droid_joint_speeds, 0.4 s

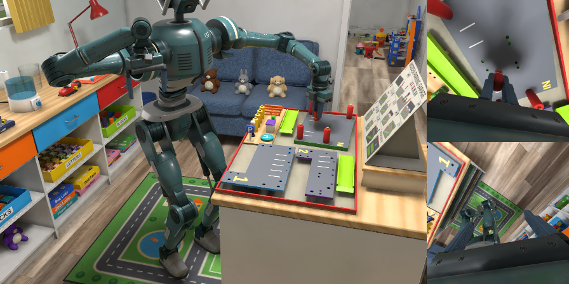R joints 139 86 -101 138 -58 112 -111, 239 -313 347, 0 -1 -100, -19 -98 1, 110. L joints 60 69 -71 95 -101 82 103, 442 406 95, 0 0 -100, 98 -21 0, 17. Torso joints 392. Base. Camera 1329 -993 800, -67 59 -46, 68 74 -3

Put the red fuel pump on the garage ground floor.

[0.00, 0.00, 0.00, 0.00, 0.00, 0.00, 0.00, 0.00, 0.06, -0.32, 0.08, -0.52, -0.07, 0.08, 1.01, 1.00, 0.000, 0.000, 0.000, 0.000]
